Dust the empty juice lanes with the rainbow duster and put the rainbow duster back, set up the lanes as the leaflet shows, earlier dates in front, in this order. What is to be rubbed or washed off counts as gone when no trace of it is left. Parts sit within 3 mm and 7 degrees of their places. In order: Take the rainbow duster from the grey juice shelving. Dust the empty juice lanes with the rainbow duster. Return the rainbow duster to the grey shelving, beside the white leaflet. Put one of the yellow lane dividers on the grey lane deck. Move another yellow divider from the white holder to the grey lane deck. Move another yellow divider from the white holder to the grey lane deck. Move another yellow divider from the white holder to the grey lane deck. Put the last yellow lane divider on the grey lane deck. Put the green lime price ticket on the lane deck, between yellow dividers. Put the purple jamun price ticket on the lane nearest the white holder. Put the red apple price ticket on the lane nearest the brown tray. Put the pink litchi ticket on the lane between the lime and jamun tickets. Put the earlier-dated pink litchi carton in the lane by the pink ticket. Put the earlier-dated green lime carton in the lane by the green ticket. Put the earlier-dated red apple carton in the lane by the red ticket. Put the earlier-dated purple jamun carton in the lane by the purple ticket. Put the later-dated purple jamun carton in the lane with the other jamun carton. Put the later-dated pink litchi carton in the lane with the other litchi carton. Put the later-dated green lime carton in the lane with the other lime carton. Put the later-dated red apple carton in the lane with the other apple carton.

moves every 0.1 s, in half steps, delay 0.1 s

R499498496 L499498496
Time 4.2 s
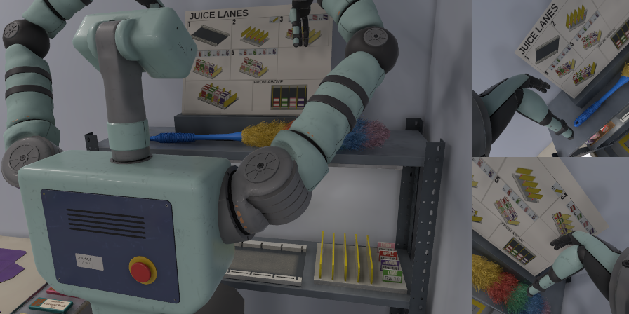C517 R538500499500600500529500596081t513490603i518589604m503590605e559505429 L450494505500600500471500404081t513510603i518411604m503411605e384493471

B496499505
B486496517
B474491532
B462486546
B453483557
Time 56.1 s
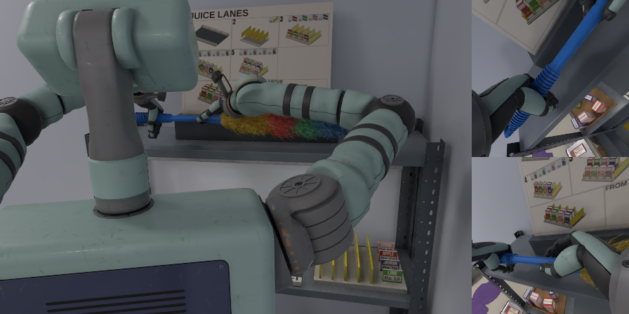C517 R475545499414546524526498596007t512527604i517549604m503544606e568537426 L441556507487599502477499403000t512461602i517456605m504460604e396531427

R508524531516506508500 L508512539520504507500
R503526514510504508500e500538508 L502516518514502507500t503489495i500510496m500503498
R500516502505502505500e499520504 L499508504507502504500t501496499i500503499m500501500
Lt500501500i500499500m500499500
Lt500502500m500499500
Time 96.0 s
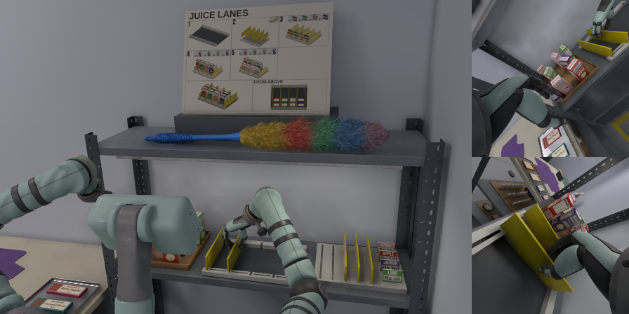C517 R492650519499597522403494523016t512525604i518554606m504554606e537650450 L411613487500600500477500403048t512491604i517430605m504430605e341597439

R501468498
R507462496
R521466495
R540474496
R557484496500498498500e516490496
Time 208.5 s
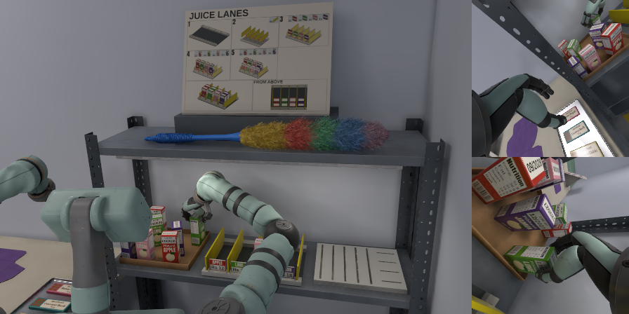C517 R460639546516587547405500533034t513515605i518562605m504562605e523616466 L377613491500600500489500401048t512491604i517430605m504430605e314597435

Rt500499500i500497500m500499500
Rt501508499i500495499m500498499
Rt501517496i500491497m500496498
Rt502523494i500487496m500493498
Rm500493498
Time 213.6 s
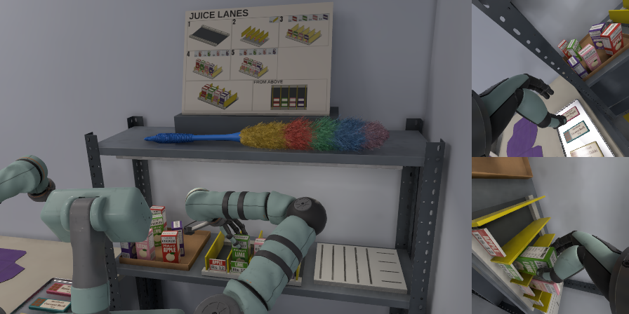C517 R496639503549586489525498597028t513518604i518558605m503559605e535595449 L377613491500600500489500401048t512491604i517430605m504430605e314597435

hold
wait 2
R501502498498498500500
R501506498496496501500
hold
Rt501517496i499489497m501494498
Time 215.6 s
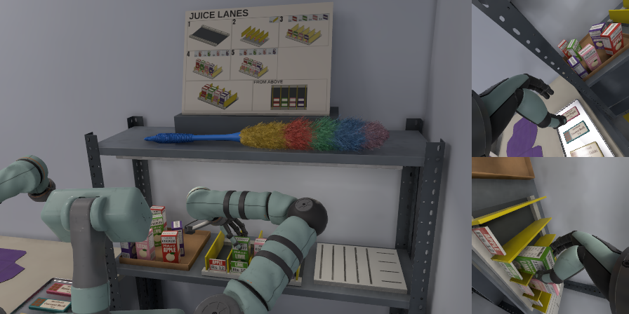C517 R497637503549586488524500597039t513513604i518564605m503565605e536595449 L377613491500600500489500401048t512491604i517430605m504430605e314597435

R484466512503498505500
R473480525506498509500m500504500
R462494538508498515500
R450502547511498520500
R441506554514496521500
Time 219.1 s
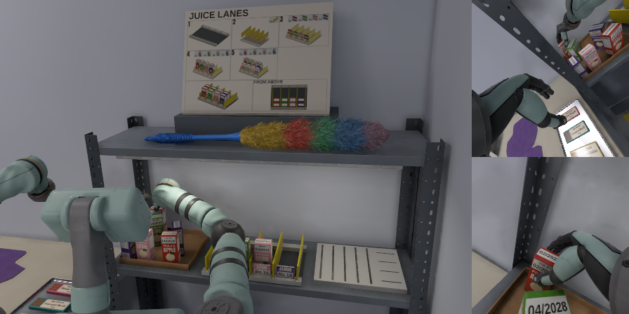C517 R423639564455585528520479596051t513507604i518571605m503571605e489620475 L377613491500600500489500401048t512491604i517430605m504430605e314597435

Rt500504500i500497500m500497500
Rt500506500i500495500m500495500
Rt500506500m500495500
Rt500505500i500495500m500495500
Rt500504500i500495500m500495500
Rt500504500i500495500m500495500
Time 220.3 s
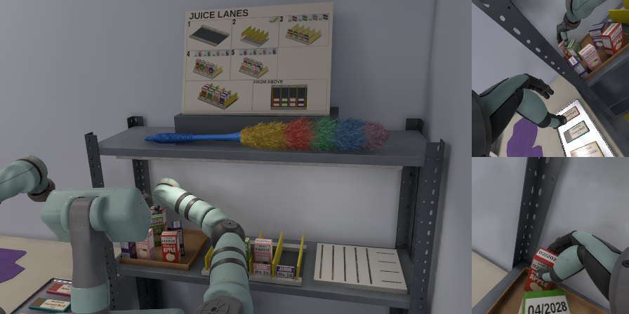C517 R423639563455585528520479596032t513515604i518561605m503559606e489620475 L377613491500600500489500401048t512491604i517430605m504430605e314597435

Rt502522494i499487497m500494498
Ri500486497m500493498
R503496495t501521495
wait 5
R503496495
hold
hold
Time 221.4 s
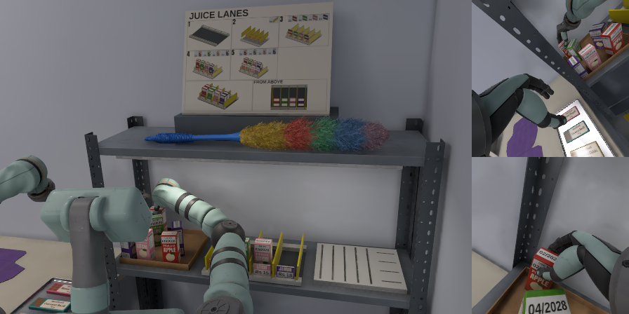C517 R423639563455585528520479596029t513518604i518560605m503559605e489620475 L377613491500600500489500401048t512491604i517430605m504430605e314597435

R503476497
R505458497
R512458491
R522464482502502501500e522482499
R541470473
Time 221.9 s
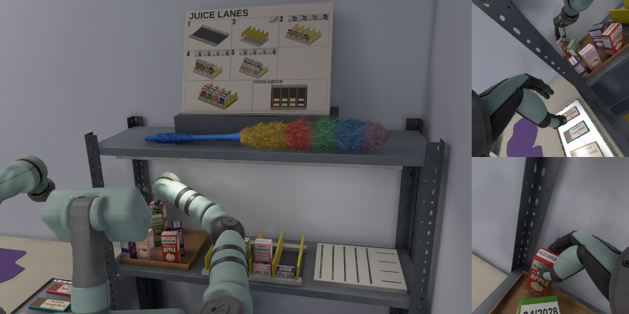C517 R424633563455585528520479596029t512518604i518560605m503559605e490617474 L377613491500600500489500401048t512491604i517430605m504430605e314597435

R559476465
R567480461500498502500
R568482457
R570482450500500502500
R573482445
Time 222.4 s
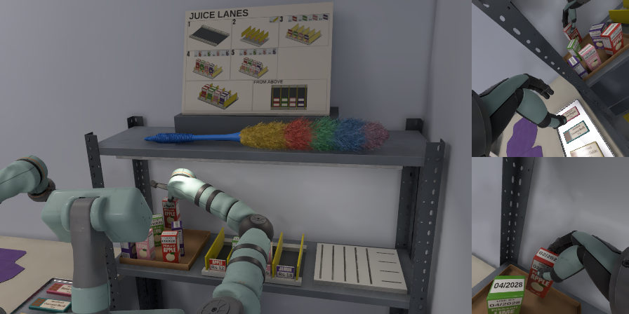C517 R439627554454584530521478595029t512518604i518560605m503559605e510615471 L377613491500600500489500401048t512491604i517430605m504430605e314597435

R574484441
R570484440498500500500e574488457
R560486442
R552486444
R553488440
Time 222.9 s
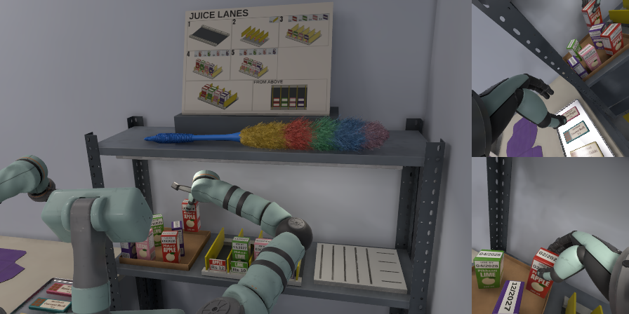C517 R457623539453583531522477595029t512518604i518560605m503559605e531612460 L377613491500600500489500401048t512491604i517430605m504430605e314597435

R557486432
R562486425498502499500
R561486423
R556488426498502499500
R547494433496502499500
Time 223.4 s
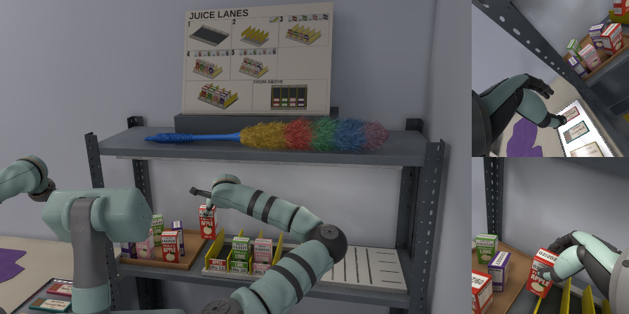C517 R473621520454583531523477595029t512518604i518560605m503559605e548609443 L377613491500600500489500401048t512491604i517430605m504430605e314597435

R535502448
R524508463498500499500t503521494
R512504481
R502498493498500499500
hold
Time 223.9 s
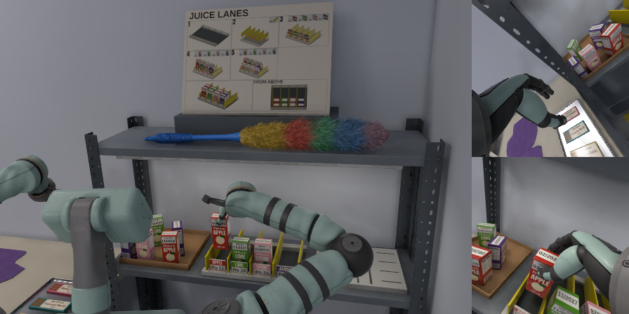C517 R482622508455584530524479595029t512518604i518560605m503559605e555608429 L377613491500600500489500401048t512491604i517430605m504430605e314597435

hold
hold
hold
hold
R498494499
hold
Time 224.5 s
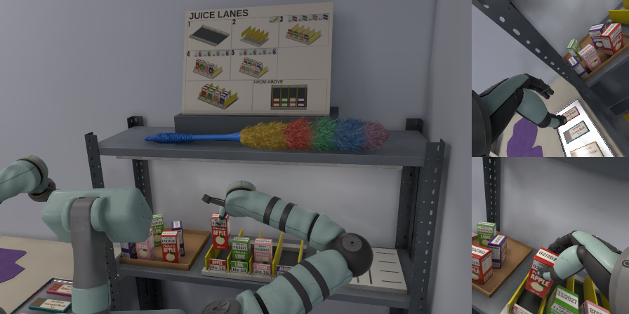C517 R482622508456585529524480595029t512518604i518560605m503559605e555607429 L377613491500600500489500401048t512491604i517430605m504430605e314597435

hold
hold
R498500499496500501500
R494506501492502502500
R496520499
R497534495t504521494i499486496
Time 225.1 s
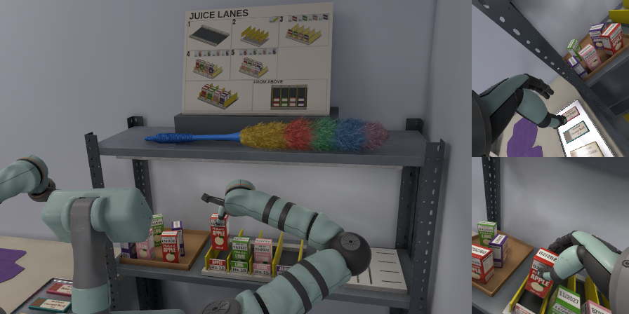C517 R481623509455585527525483595029t512518604i518560605m503559605e554608431 L377613491500600500489500401048t512491604i517430605m504430605e314597435

R498538490
R500536490
R500528490
R498522490
R498520490
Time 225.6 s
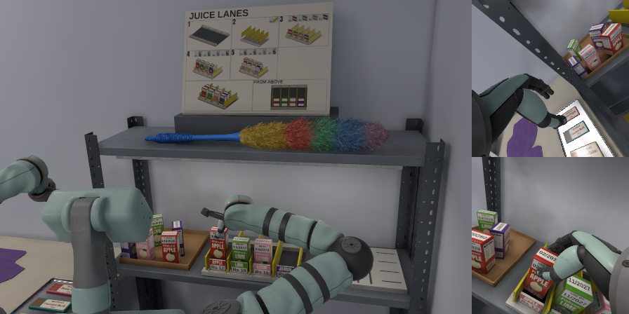C517 R481633507455585527525483595029t513518604i517560605m503559605e555610430 L377613491500600500489500401048t512491604i517430605m504430605e314597435

R498516492
R499508494
hold
hold
R501500498500496498500
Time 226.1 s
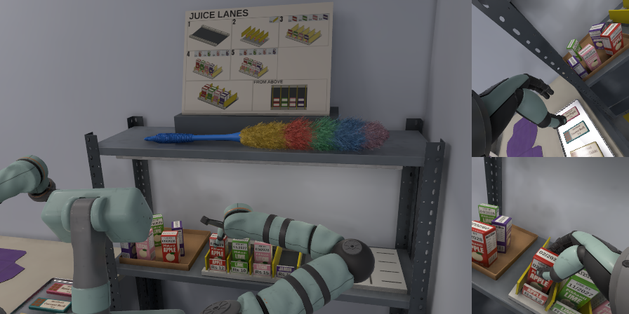C517 R480638506455585527525483595029t514518604i517560605m503559605e556611429 L377613491500600500489500401048t512491604i517430605m504430605e314597435

R502506500501492496500t501522494m501494499
hold
Rt501516496i500490497m500496499
R499498496t500506499i500496499m500498499
Rt500499500i500501500m499500499
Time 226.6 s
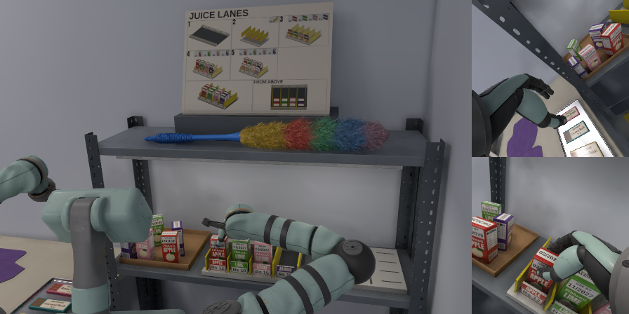C517 R481639506456586526521482596030t513518604i518560605m503559605e556611429 L377613491500600500489500401048t512491604i517430605m504430605e314597435

R500498498t500498500i500501500m500501499
Rt501498500i500502500m500502500
Rt501498500i500502500m500503500
Rt500496500i500504500m500504500
Rt500497500i500503500
hold
Rt499500500
R500494498
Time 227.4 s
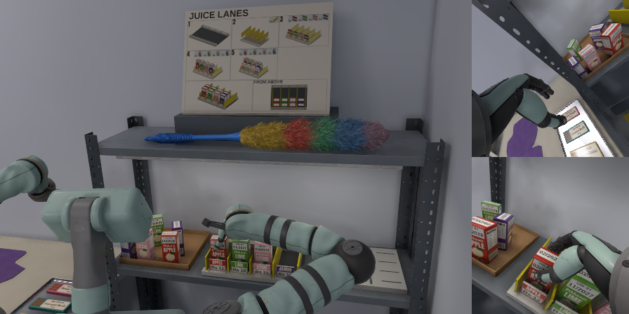C517 R481639506456586525521482596040t513512605i518565605m503564605e556612429 L377613491500600500489500401048t512491604i517430605m504430605e314597435

R500476498m500501500
R500456498t500498500i500503500m500504500
R498454500503496497500t500495500i500505500m500506500
R495462505505490495500
R490474509508484492500t500497500
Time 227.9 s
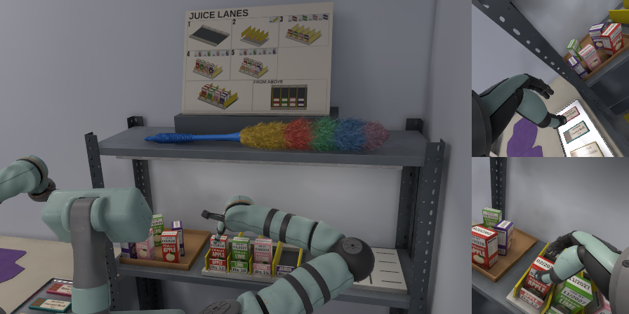C517 R480632507456586526520481596044t513511605i518568605m503568605e556610429 L377613491500600500489500401048t512491604i517430605m504430605e314597435

R485484514512478489500
R480490517513474486500e489500521
R477492516513472485500e491506523
R475492514513472485500e490508525
R476496512513472485500e490512525
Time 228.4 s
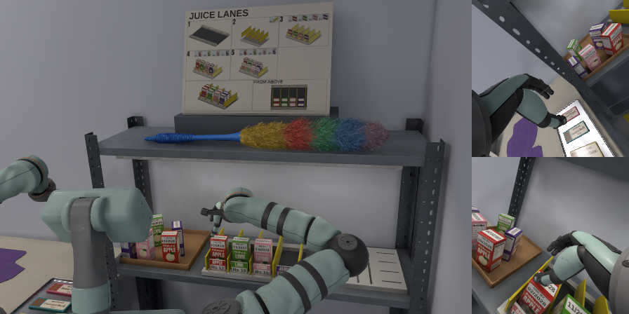C517 R476628511461589525496471596049t513508605i518570605m503571605e554610434 L377613491500600500489500401048t512491604i517430605m504430605e314597435

R476498510514472482500e488510526
R478500510514472482500
R478498510512472483500
R477500508512472483500
R477500508512470483500
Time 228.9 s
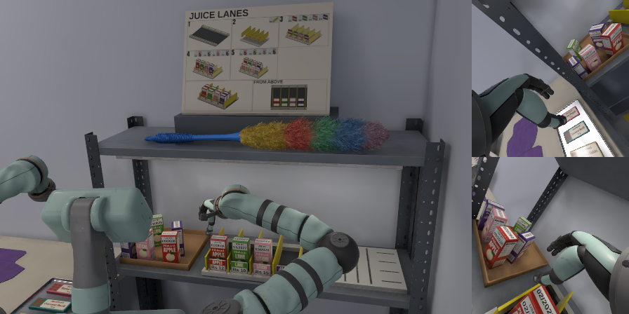C517 R470629515469591527465463586049t513508605i518570605m503571605e551612440 L377613491500600500489500401048t512491604i517430605m504430605e314597435

R479500507512470483500
R479500507512472483500
R480500509512472483500
R478498510512472483500
R478498510512472483500
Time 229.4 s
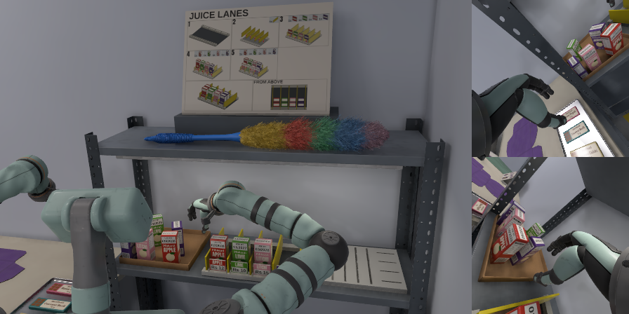C517 R464630518477593530436463568049t513508605i518570605m503571605e547615446 L377613491500600500489500401048t512491604i517430605m504430605e314597435

R478500510512472483500
R480500509512472483500
R480498509512470483500
R478500510512470483500
R478500510510472483500
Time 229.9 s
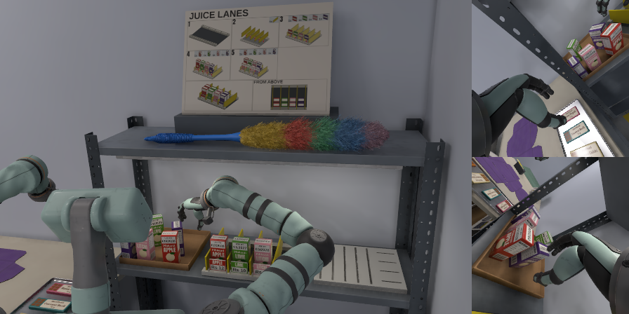C517 R458630521484592535415469543049t513508605i518570605m503571605e540617454 L377613491500600500489500401048t512491604i517430605m504430605e314597435

R478498510512472483500
R478496510512472483500
R478498510512472483500
R478498510512470483500
R480498509512470483500
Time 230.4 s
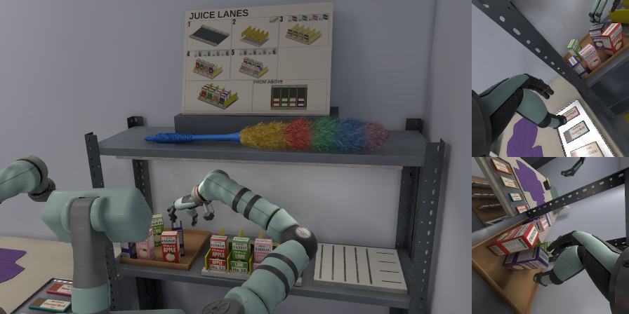C517 R452631525489590541403482514050t513508605i518570605m503571605e532619461 L377613491500600500489500401048t512491604i517430605m504430605e314597435

R480498509512472483500
R480498509511474485500
R485500508509478487500
R489498505508482490500
hold
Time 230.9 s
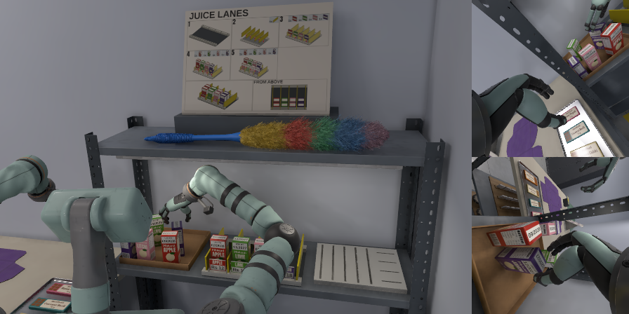C517 R447631529491587548401497487050t513508605i518570605m503571605e522619467 L377613491500600500489500401048t512491604i517430605m504430605e314597435

hold
R501498498
R501498498500500500500
R501500498
R501510498
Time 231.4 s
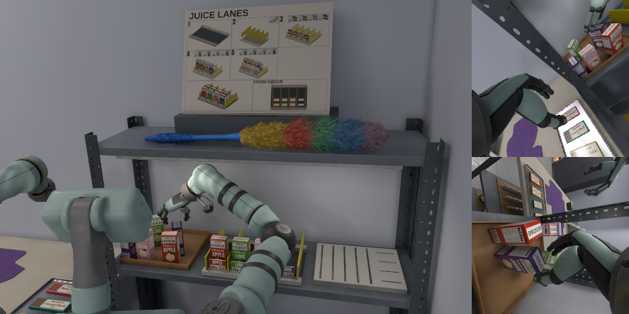C517 R446631529491587549402500482050t513508605i518570605m503571605e521619467 L377613491500600500489500401048t512491604i517430605m504430605e314597435

R501522498
R501528498502500500500
R501526498
R501514496
hold
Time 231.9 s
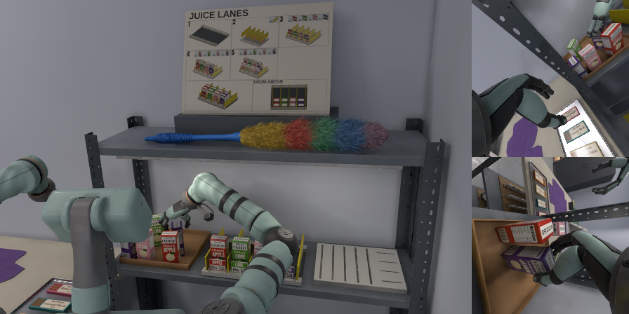C517 R446638529491586550402500482050t513508605i518570605m503571605e522622467 L377613491500600500489500401048t512491604i517430605m504430605e314597435

hold
Rt500503500i500497500m500498500
Rt500505500i500495500m500495500
Rt500505500i500495500
Rt500505500i500495500m500496500
Rt500504500i500495500m500496500
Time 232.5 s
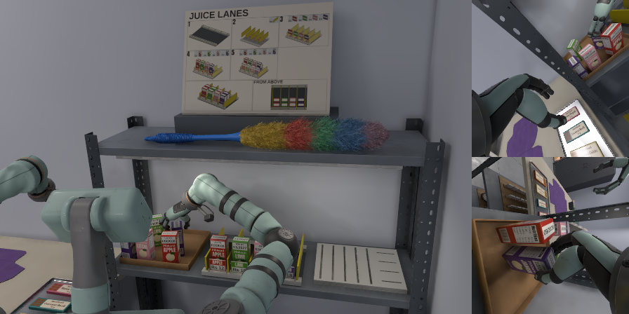C517 R446638529491586549402500482041t513512605i518566605m503566605e523623467 L377613491500600500489500401048t512491604i517430605m504430605e314597435

Rt500504500i500495500m500496500
Rt500504500i500495500m500496500
Rt500504500i500495500m500496500
Rt500501500i500501500m500496500
Rt500499500i500501500m500496501
Rt500504499i500497499m501500500
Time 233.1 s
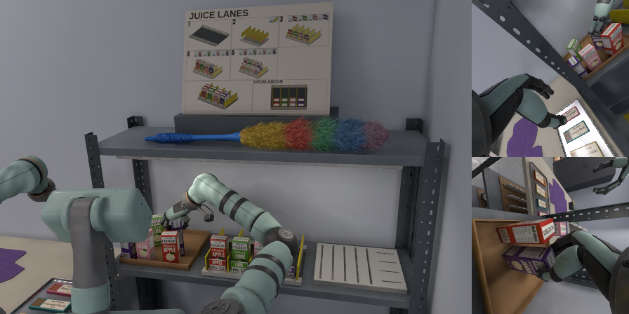C517 R446638529491586549402500482032t513516605i518561605m503561605e523623467 L377613491500600500489500401048t512491604i517430605m504430605e314597435

Rt501513497i500491498m500498499
Rt502521495i500486497m500495498
Rt502522494i499485497m500493498
Ri499485496m500493498
hold
Rt502522494
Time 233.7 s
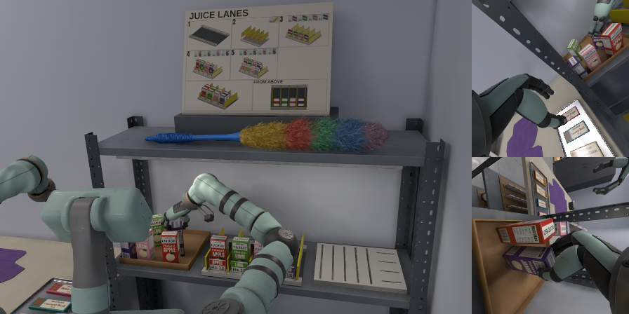C517 R446638529491586549402500482029t513518604i517559605m503560605e523623467 L377613491500600500489500401048t512491604i517430605m504430605e314597435

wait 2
R501476498
R501458498
R509458494504506501500
R521468486511514501500
R537476483515524501500e545486473
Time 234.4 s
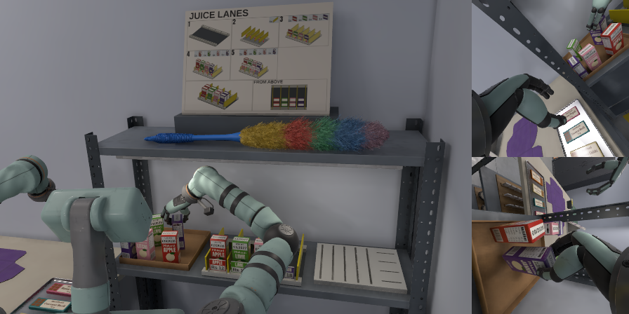C517 R447632529493585552401500486029t513518604i517559605m503560605e523620467 L377613491500600500489500401048t512491604i517430605m504430605e314597435

R547482482516530500500e550484467
R550482484517532502500e545484466
R550480484517532502500
R549478482517532502500
R549478480515534502500
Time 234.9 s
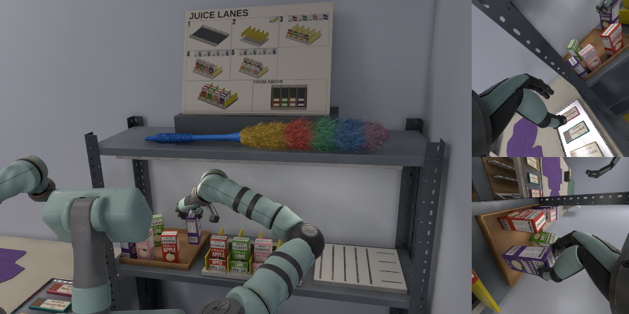C517 R461627525509576565401499515029t513518604i517559605m503560605e536615457 L377613491500600500489500401048t512491604i517430605m504430605e314597435

R548472478513534501500
R548468478513534501500
R548468478511536503500
R550472477509538504500
R550474475507538504500
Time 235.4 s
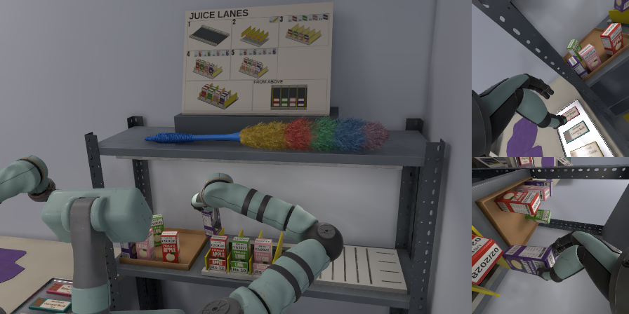C517 R475620519530568567412492547029t513518604i517559605m503560605e544610447 L377613491500600500489500401048t512491604i517430605m504430605e314597435

R549476473505536505500
R549480473505536505500
R549480473505538505500t501521494
R549480473504538507500
R551478471504536507500
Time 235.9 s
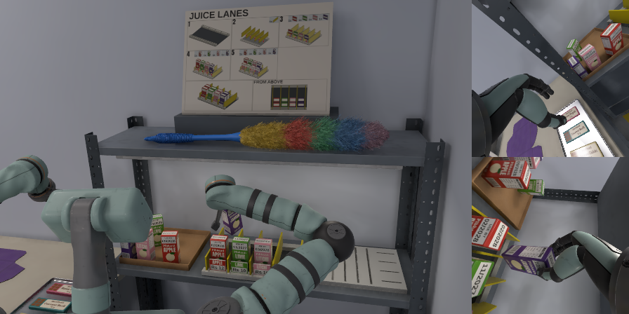C517 R490614513548567557435484574029t513518604i517559605m503560605e548605440 L377613491500600500489500401048t512491604i517430605m504430605e314597435

R553478473504536507500
R553480473502538510500
R555480472502538510500
R554482470502536510500
R554484470500536510500
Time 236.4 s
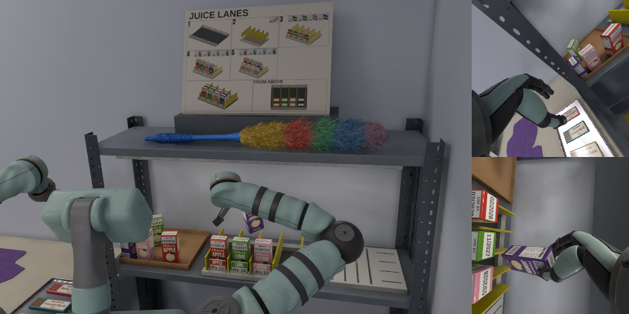C517 R505610505559570540466477591029t513518604i517559605m503560605e551602433 L377613491500600500489500401048t512491604i517430605m504430605e314597435

R557488472499536511500
R557492474497534513500
R554496476497532513500
R547504480497528511500
R537512485494524510500
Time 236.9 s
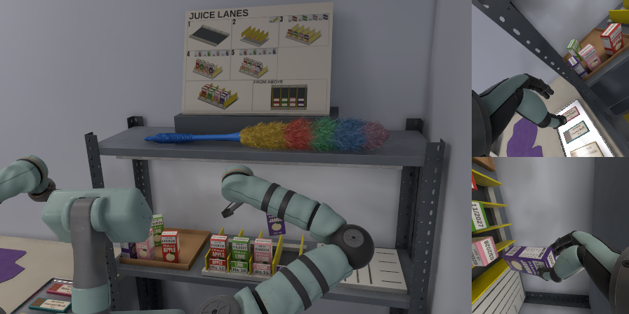C517 R521609498559578520499475597029t513518604i517559605m503560605e554601426 L377613491500600500489500401048t512491604i517430605m504430605e314597435

R528524489492524510500
R525536492493524512500
R517540494492518510500
R511538495490514509500
R505522497493508506500
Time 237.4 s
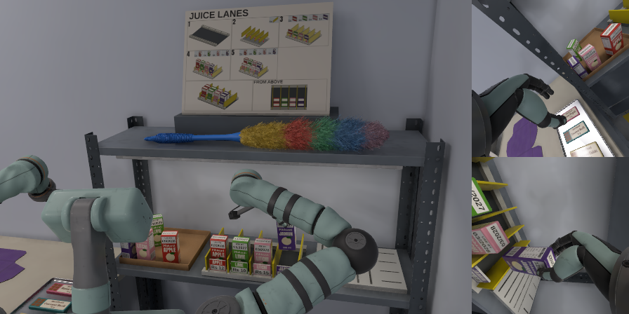C517 R528619495553585503521484596029t513518604i517559605m503560605e555602424 L377613491500600500489500401048t512491604i517430605m504430605e314597435

hold
hold
hold
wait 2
R498496499
hold
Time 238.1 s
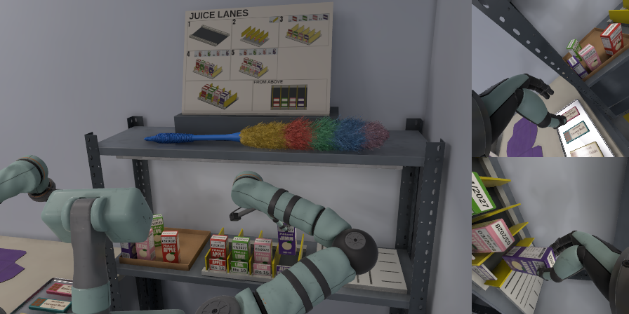C517 R529621495552586500524486596029t513518604i517559605m503560605e555602424 L377613491500600500489500401048t512491604i517430605m504430605e314597435

hold
R498514500494500501500
R499534504487500505500
R501542506483500506500
R501542504485500506500
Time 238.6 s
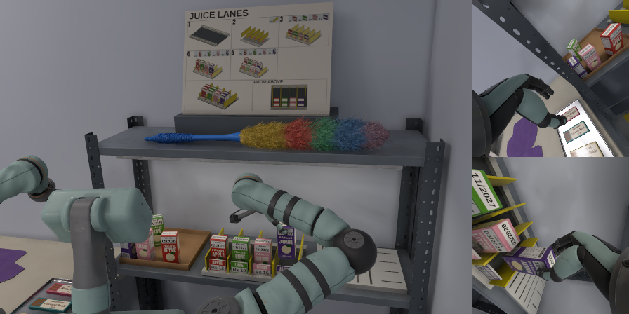C517 R528625496550586495524492597029t513518604i517559605m503560605e555603425 L377613491500600500489500401048t512491604i517430605m504430605e314597435

R498534499491500504500
R498524492
R497522488
R496518491
R497510495
